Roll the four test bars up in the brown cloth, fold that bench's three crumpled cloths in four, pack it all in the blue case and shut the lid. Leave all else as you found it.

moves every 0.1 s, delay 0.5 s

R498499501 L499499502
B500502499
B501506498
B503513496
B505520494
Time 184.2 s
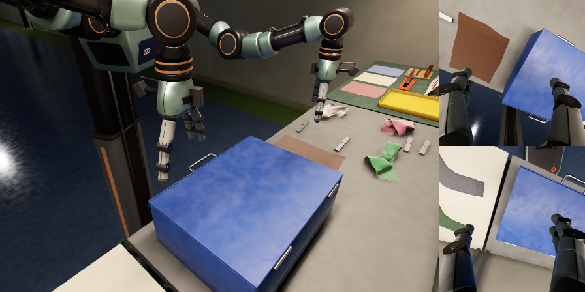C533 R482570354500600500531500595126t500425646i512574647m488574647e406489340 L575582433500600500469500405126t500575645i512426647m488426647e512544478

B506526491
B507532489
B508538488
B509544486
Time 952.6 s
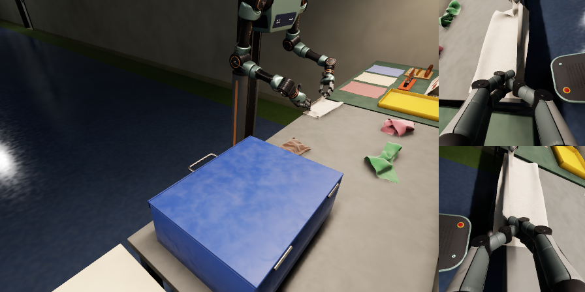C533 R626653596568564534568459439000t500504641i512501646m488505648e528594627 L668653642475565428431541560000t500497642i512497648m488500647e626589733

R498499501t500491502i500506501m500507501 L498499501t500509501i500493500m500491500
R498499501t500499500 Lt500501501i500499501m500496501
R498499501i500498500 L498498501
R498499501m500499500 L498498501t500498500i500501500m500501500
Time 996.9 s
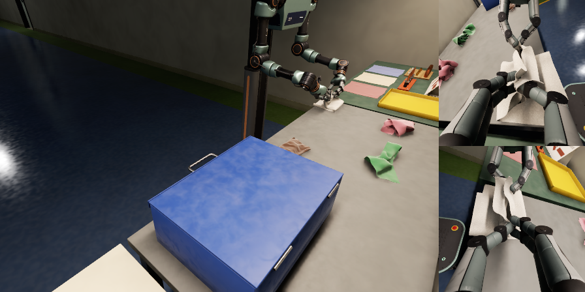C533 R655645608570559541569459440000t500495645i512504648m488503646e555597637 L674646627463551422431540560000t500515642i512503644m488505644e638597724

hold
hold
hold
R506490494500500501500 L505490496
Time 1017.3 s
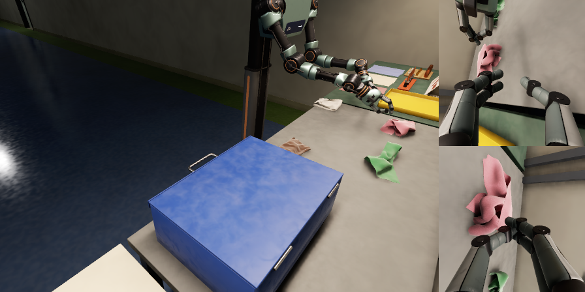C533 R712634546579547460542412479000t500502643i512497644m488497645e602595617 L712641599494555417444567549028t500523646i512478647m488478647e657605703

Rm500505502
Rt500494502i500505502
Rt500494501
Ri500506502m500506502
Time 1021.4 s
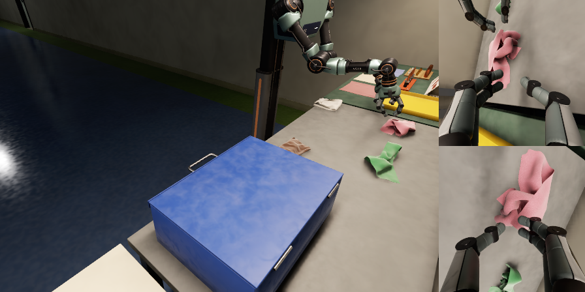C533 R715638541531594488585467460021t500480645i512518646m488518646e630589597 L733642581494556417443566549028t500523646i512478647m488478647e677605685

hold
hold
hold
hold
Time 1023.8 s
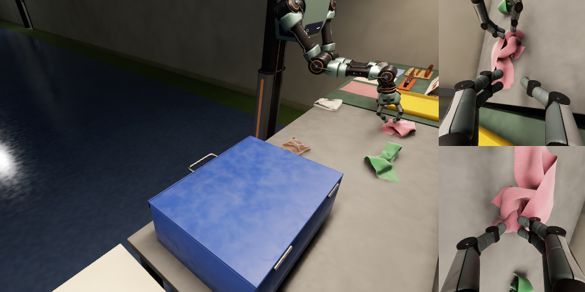C533 R714646542532594488579466449014t500484644i512515646m488515646e630590595 L733641581494555417444567549028t500523646i512478647m488478647e678605684

R500501498t500525486i500480491m500479491
R500501498t500522487i500481491m500481491
R500500498i500485493m500486493
Rt500515492m500487494
Rm500487494
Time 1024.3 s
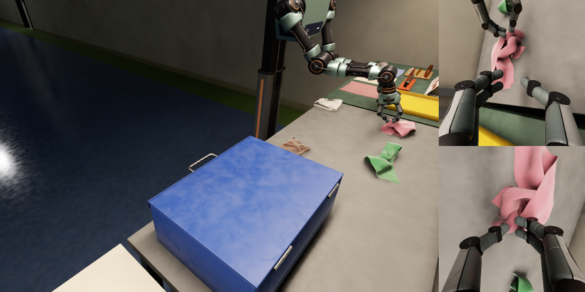C533 R714646541532594488579466449001t500492642i512509644m488509644e630590595 L733641581494555417444567549028t500523646i512478647m488478647e678605684

Rt500515491i500486493
Ri500485493m500485493
Rt500516490
hold
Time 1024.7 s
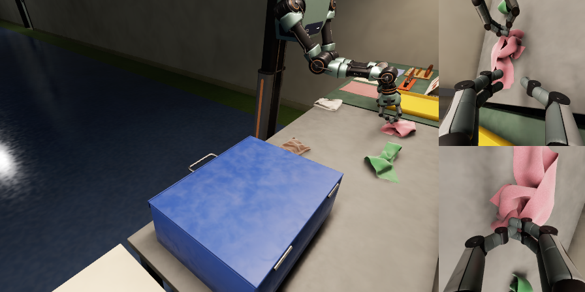C533 R714647540532594488579466449000t500500639i512503642m488502642e630589594 L733641581494555417444567549028t500523646i512478647m488478647e678605684

Ri500484492m500485492
hold
Rt500517489
Rm500485492
Ri500484491
hold
R499498501m500484491
R498492501
R497484502
R496479503
R496479504
R496480503
R497481502
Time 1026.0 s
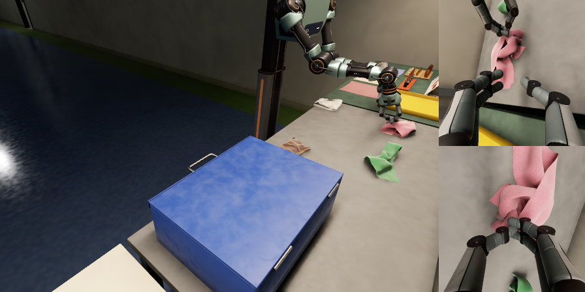C533 R714646540532594488579466449000t500500640i512501643m488501643e630589594 L733641581494555417444567549028t500523646i512478647m488478647e678605684

R498487501
R499494501
hold
Rt500516490i500485492m500486492
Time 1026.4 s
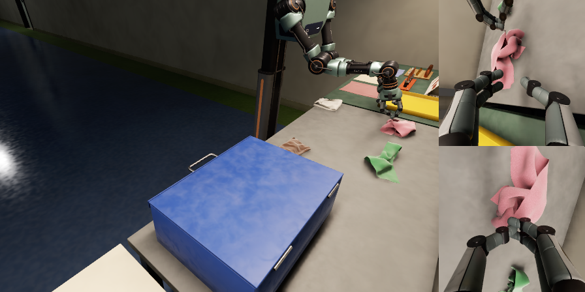C533 R713638541532594488579466449000t500500640i512501643m488501643e630590596 L733641581494555417444567549028t500523646i512478647m488478647e678605684

Rt500512492i500489494m500489494
Rt500505496i500496497m500496497
R499500500t500489502i500510502m500510502
R499501500t500477504i500521503m500521503
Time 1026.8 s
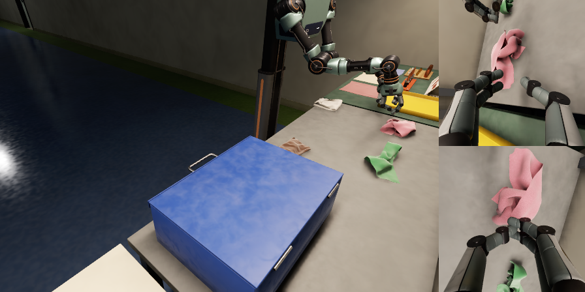C533 R713634542532594488579466449000t500500640i512501643m488501643e630590596 L733641581494555417444567549028t500523646i512478647m488478647e678605684

R499502500t500476505i500521504m500522504
R499502501m500516502
Ri500507501m500507501
R499501501t500498501
R499501501
Ri500500499
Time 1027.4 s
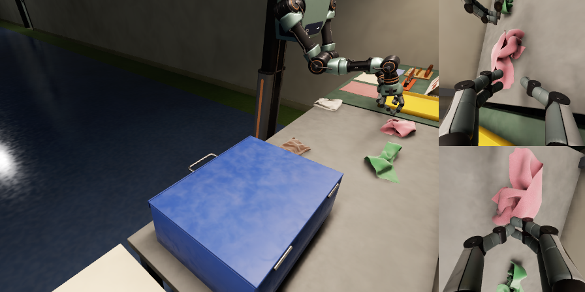C533 R713635542532594488579466449010t500486643i512513646m488513645e630590596 L733641581494555417444567549028t500523646i512478647m488478647e678605684

R499500500m500499500
R499499500t500501500i500499500
Ri500499500
Rt500503500i500497500m500497500
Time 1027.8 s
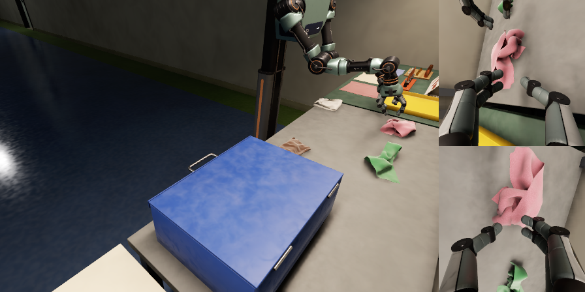C533 R713636542532594488579466449032t500475645i512524647m488524647e630590596 L733641581494555417444567549028t500523646i512478647m488478647e678605684

R501502500501499502500t500504499i500497499m500496499
R504506498502498504500t500502500i500498500m500498500
R505507496502497505500
R505507497502497504500
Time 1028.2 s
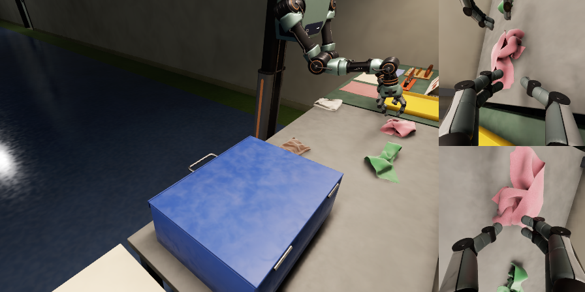C533 R713636542532594488579466449031t500475646i512523647m488523647e630590596 L733641581494555417444567549028t500523646i512478647m488478647e678605684

R504507498502497504500
R503507499501498503500
R502507499501499502500
R500509500
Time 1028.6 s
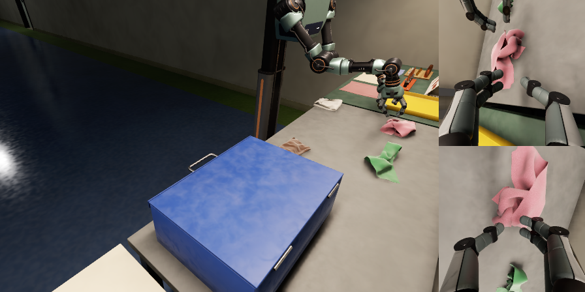C533 R714638541528596490582471450026t500478645i512521647m488521647e633586593 L733641581494555417444567549028t500523646i512478647m488478647e678605684

R500509500
R499509500
R500505500
hold
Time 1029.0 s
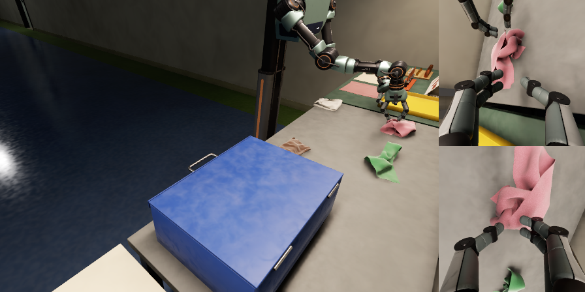C533 R716642540523597493585476452026t500478645i512521647m488521647e636581589 L733641581494555417444567549028t500523646i512478647m488478647e678605684

hold
hold
R500499500t500505500i500495500m500494500
R501499499
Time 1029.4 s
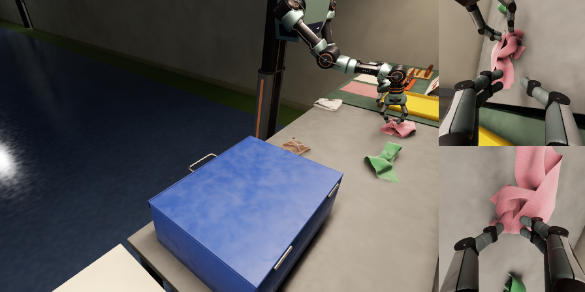C533 R716646539523597494585477452026t500478645i512521647m488521647e637580588 L733641581494555417444567549028t500523646i512478647m488478647e678605684

R502499498t500505500i500495500m500494500
R502500499t500505500i500495500m500494500
R503500499t500505500i500495500m500494500
R503499499t500505500i500495500m500494500
R502499499t500505500i500494500m500494500
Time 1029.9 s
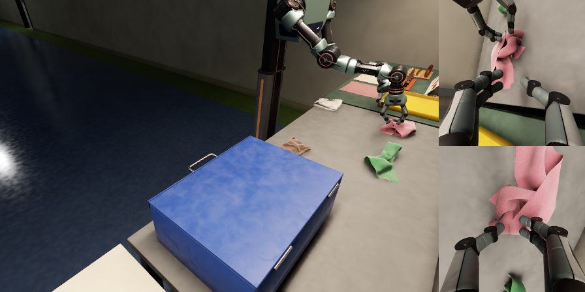C533 R717646539523597494585476452019t500481645i512518647m488517647e637579587 L733641581494555417444567549028t500523646i512478647m488478647e678605684

R502499499t500505500i500494500m500494500
R501499499t500505500i500494500m500494500
Rt500505500i500494500m500493500
Rt500505500i500494499m500494499
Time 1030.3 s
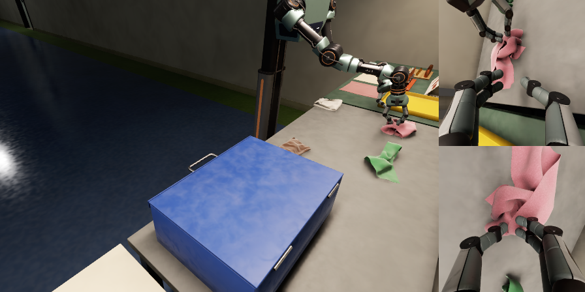C533 R719647538523597494585477452008t500487645i512513647m488511647e639576585 L733641581494555417444567549028t500523646i512478647m488478647e678605684

Rt500506500i500494499
Rt500505499i500497499
Rt500514493i500489495m500487494
Rt500525485i500479489m500478489
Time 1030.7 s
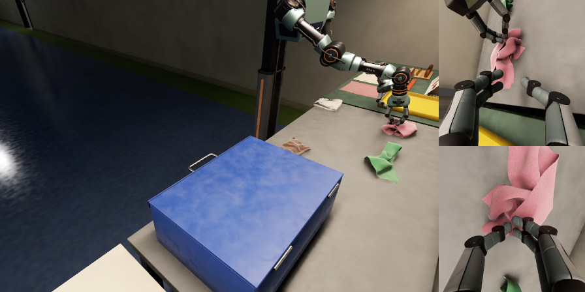C533 R720647538523597494585477452000t500492646i512507647m488505648e640574584 L733641581494555417444567549028t500523646i512478647m488478647e678605684

Rt500532478i500473484m500472483
hold
Ri500476486
hold
Ri500480487
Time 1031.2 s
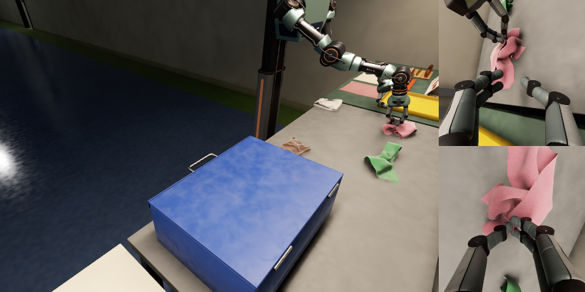C533 R720647538523597494585476452000t500495646i512504647m488503648e640574584 L733641581494555417444567549028t500523646i512478647m488478647e678605684

Ri500483489
R498498502
hold
hold
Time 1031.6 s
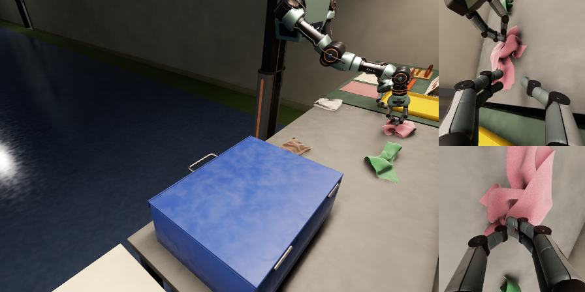C533 R720647538523597494585477452000t500496645i512497644m488502647e640574584 L733641581494555417444567549028t500523646i512478647m488478647e678605684

hold
R497492502
R497485502
R496482503
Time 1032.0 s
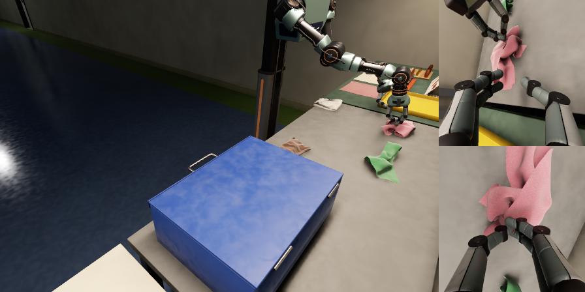C533 R719647538523597494585477452000t500496645i512497644m488502647e640574584 L733641581494555417444567549028t500523646i512478647m488478647e678605684

R496482503
R496483503
R497482503
R498482503
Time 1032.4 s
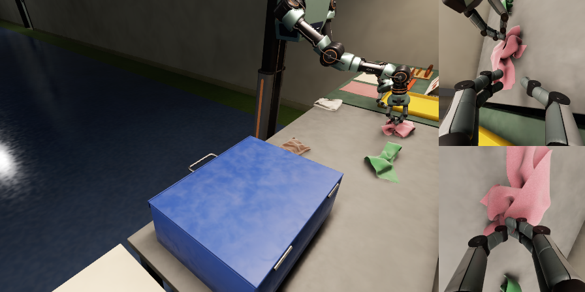C533 R719644538523597494585476452000t500496645i512497644m488502647e639576586 L733641581494555417444567549028t500523646i512478647m488478647e678605684

R497483503
R496483503
R496483502
R498489501
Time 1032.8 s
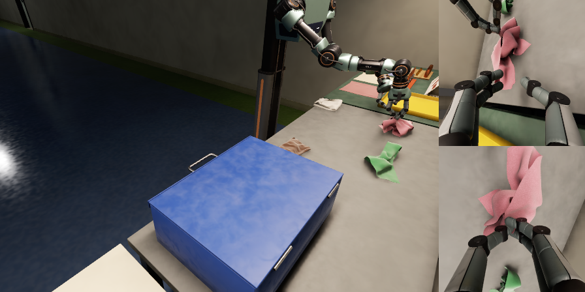C533 R718637539524597493585476452000t500496645i512497644m488502647e638579588 L733641581494555417444567549028t500523646i512478647m488478647e678605684

R499495501
hold
hold
hold
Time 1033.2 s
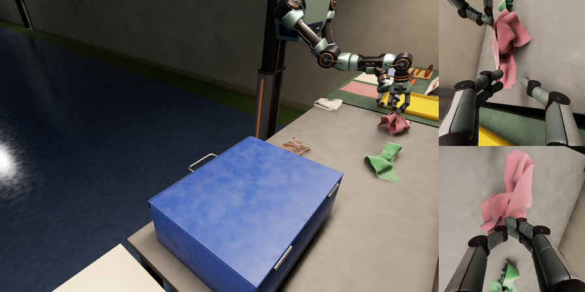C533 R717630540523597494585476452000t500496645i512497644m488502647e638580589 L733641581494555417444567549028t500523646i512478647m488478647e678605684

hold
hold
hold
hold
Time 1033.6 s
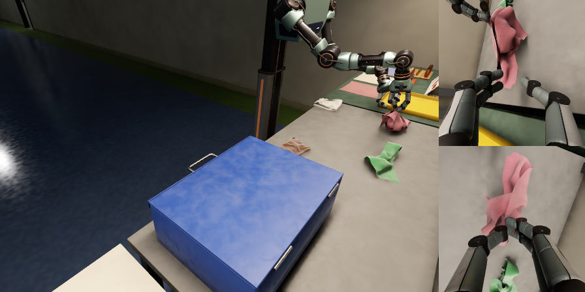C533 R717629540523597494585476452000t500496645i512497644m488502647e638580589 L733641581494555417444567549028t500523646i512478647m488478647e678605684

hold
hold
R499496500 L499496501
R499489500e501489498 L499489501e502490499
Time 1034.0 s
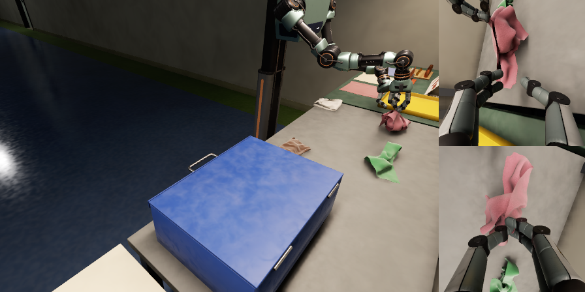C533 R717629540523597494585476452000t500496645i512497644m488502647e638580589 L733641581494555417444567549028t500523646i512478647m488478647e678605684

R499480501e501480499 L499481501e502481499
R499475501e501475499 L499475500e502476498
R498475502e501476499 L499475501e502477498
R498478501e501477499 L499478501e502478499
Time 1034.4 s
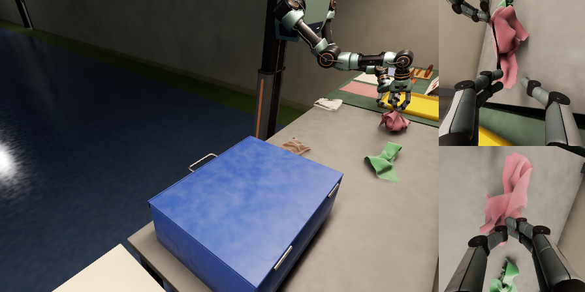C533 R717629540523597494585477452000t500496645i512497644m488502647e638580589 L733640581494555417444567549028t500523646i512478647m488478647e678605684

R499486501e501481498 L499486501e502482499
L499495500
R499499500
hold
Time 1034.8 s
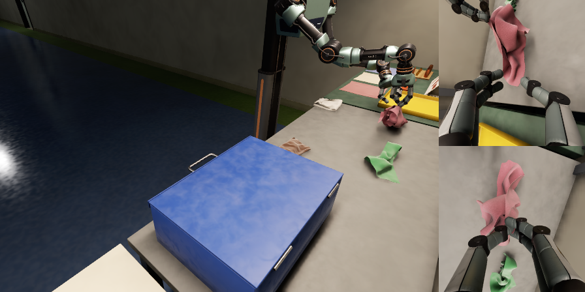C533 R717620540523597493585476452000t500496645i512497644m488502647e638571589 L733631581494555417444567549028t500523646i512478647m488478647e678597684

hold
L499498501
hold
hold
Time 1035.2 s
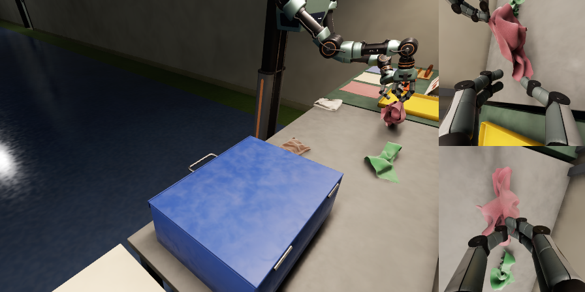C533 R717617540523597494585477452000t500496645i512497644m488502647e638567589 L733628581494555417444567549028t500523646i512478647m488478647e678592684

R496493503502500499500 L499497505500500504500
R491484507504501496500 L499494512500500510500
R487477509506502494500 L499492517499500514500
R486475510508502494500 L499492519499500515500
R486475509508501495500 L499492519499500516500
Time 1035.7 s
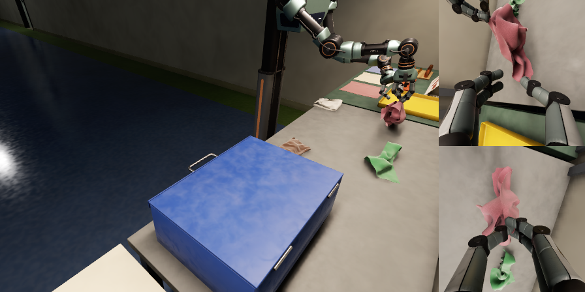C533 R717617540523597494585476452000t500496645i512497644m488502647e638567589 L733628581494555417444567549028t500523646i512478647m488478647e678592684

R487476509508501495500 L499492518500500516500
R487477509508502494500 L499493518500500516500
R487476509508502494500 L499493518499500516500
R486476509507501495500 L499493518499500516500
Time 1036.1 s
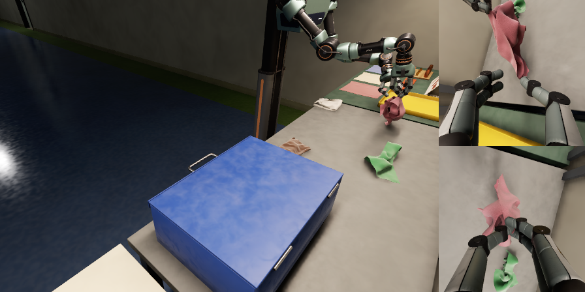C533 R713609543530595501582475448000t500496645i512497644m488502647e634572590 L732626587485553416433556548028t500523646i512478647m488478647e682593689

R486476509507501495500 L499493518499500515500
R486476509508502494500 L499492518499500515500
R487477509508502494500 L498493519500500516500
R487476509508501494500 L498493518499501515500
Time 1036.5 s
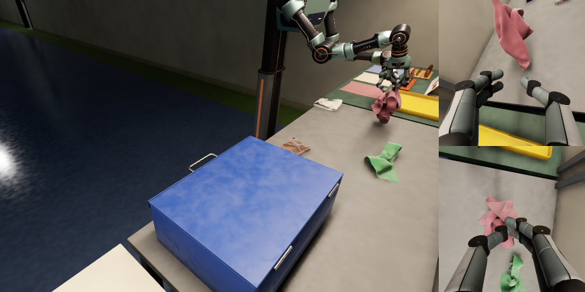C533 R708599547538592510578474444000t500496645i512496644m488502647e629575588 L732623594473547416421540547028t500523646i512478647m488478647e687592695

R487475510509501494500t500529480 L498493518498501515500
R486474512510501494500 L497492518496503513500
R485473515511500494500 L495492518493505511500
R484472518512500494500 L494491518491506511500
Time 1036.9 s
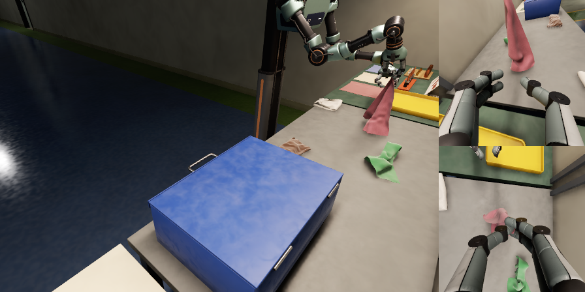C533 R703589551545587518575474439000t500496645i512496644m488502647e624577586 L732620602464539416414521547028t500523646i512478647m488478647e691591701

R484472518513499494500 L494491518491507510500
R485471518513499493500 L494491517490507510500
R485470518513499493500 L494491518490508510500
R485471519513499493500 L494492518490507510500
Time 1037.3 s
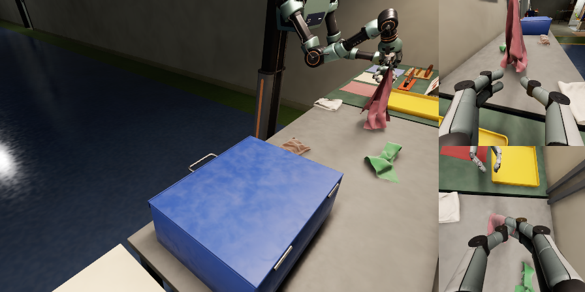C533 R698578556553580529572476435000t500496645i512496644m488502647e619579582 L730617609454526415414508550028t500523646i512478647m488478647e694590706

R484471519513499493500 L494491518490507510500
R484471519513500493500 L494491518490507510500
R484471519513500493500 L494490518489508509500
R488479514510499495500 L495493513492506507500
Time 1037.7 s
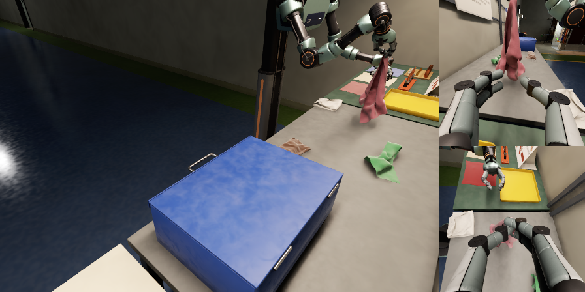C533 R692566563559568543571481432000t500496645i512495643m488502647e612579577 L728613616443507418418502557028t500523646i512478647m488478647e697589707

R494489507
hold
hold
hold
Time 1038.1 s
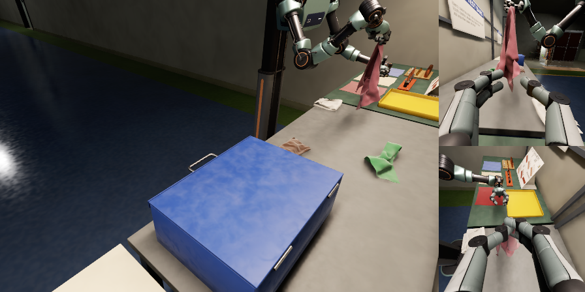C533 R686554572565554554569487429000t500496645i512495643m488502647e603580573 L726609624435487425424500565028t500523646i512478647m488478647e699588705

hold
L498499501
L497499501
hold
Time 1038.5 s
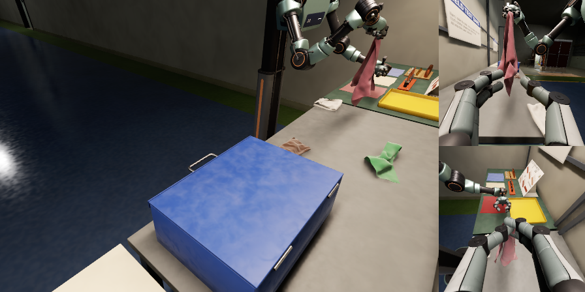C533 R684552573566550556569489429000t500496645i512495643m488502647e601580572 L725608625434482427426500567028t500523646i512478647m488478647e700587704

hold
hold
B499499500
B497492500
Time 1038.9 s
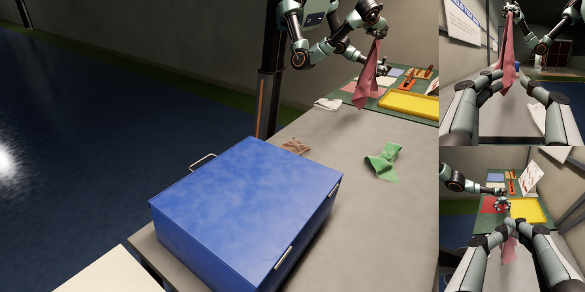C533 R684552573566550557570489429000t500496645i512495643m488502647e601580572 L725608625434483427426500567028t500523646i512478647m488478647e700587704

B492482501
B486470502
B481459503
B477450503
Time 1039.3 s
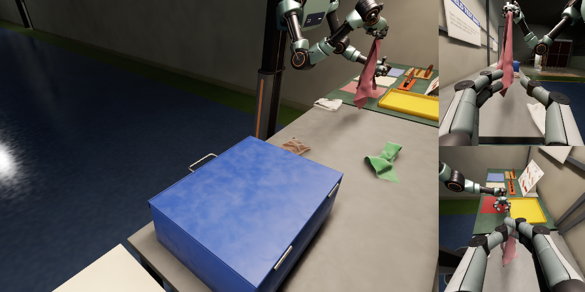C533 R684552573566550556570489429000t500496645i512495643m488502647e601580572 L725609625434483427426500567028t500523646i512478647m488478647e699587704

B474444503
B473442503
B472440504
B473442504
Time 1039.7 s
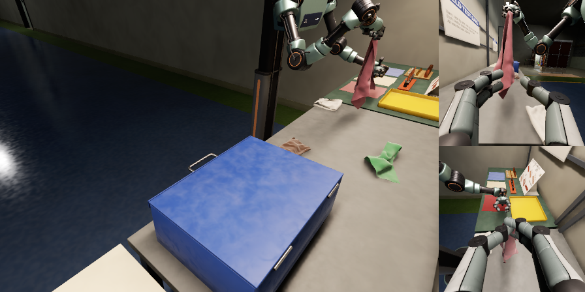C533 R675552569565550557570489429000t500496645i512495643m488502647e590580567 L715609622434482427426500567028t500523646i512478647m488478647e688588700

L500499501 B475446503
B478452502
B482461502
B486470502
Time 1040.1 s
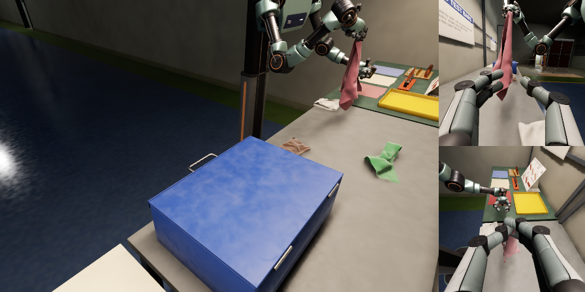C533 R650552559565550558571489430000t500496645i512495643m488502647e567580556 L689608611435483426425500566028t500523646i512478647m488478647e663587690

B491481501
hold
hold
hold
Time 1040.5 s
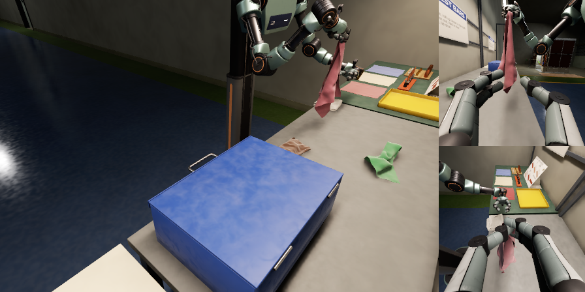C533 R629552549565550558571489431000t500496645i512495643m488502647e547580547 L668608603435483426424500566028t500523646i512478647m488478647e642587681

hold
hold
hold
hold
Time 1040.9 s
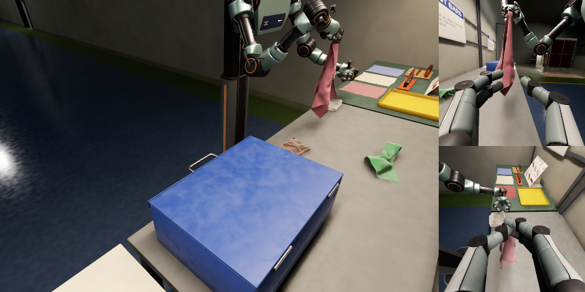C533 R625552548564550558571489431000t500496645i512495643m488502647e542580545 L664608601436483425424500565028t500523646i512478647m488478647e637587679

hold
hold
hold
hold
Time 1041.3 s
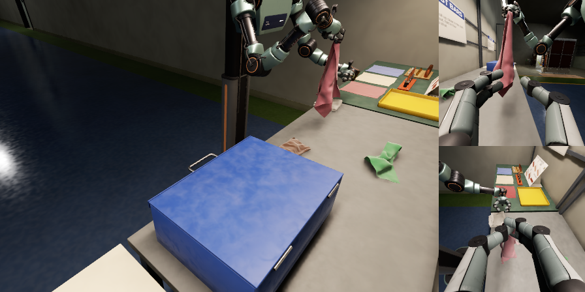C533 R626552548564550558571489431000t500496645i512495643m488502647e542580545 L665608601436483426424500565028t500523646i512478647m488478647e637587680

hold
hold
hold
hold
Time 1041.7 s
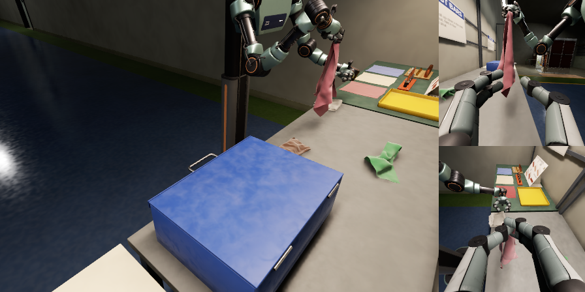C533 R625552548564550558571489431000t500496645i512495643m488502647e542580545 L665608601436483426424500565028t500523646i512478647m488478647e637587680

hold
hold
hold
hold
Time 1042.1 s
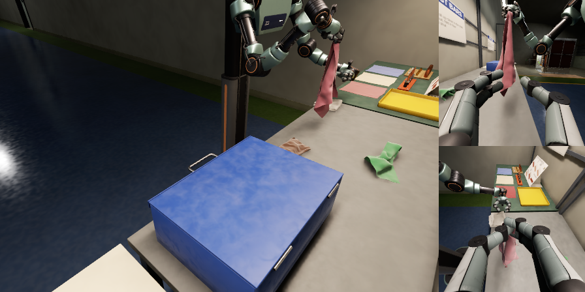C533 R625552548564550558571489431000t500496645i512495643m488502647e542580545 L664608601436483426424500565028t500523646i512478647m488478647e637587680

hold
hold
hold
hold
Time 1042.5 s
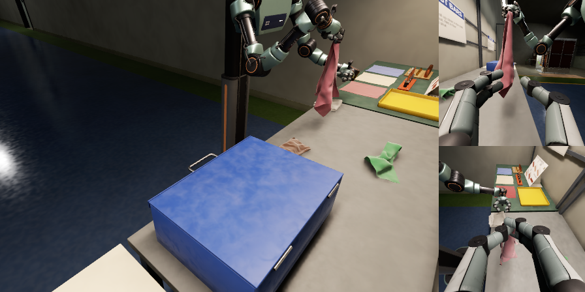C533 R625552548564550558571489431000t500496645i512495643m488502647e542580545 L664608601436483426424500565028t500523646i512478647m488478647e637587680

hold
hold
hold
hold
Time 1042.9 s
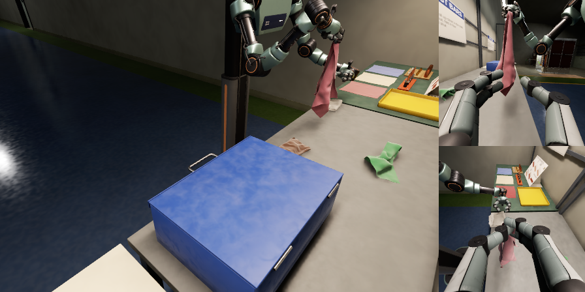C533 R625552548564550558571489431000t500496645i512495643m488502647e542580545 L664608601436483426424500565028t500523646i512478647m488478647e637587680

hold
hold
hold
hold
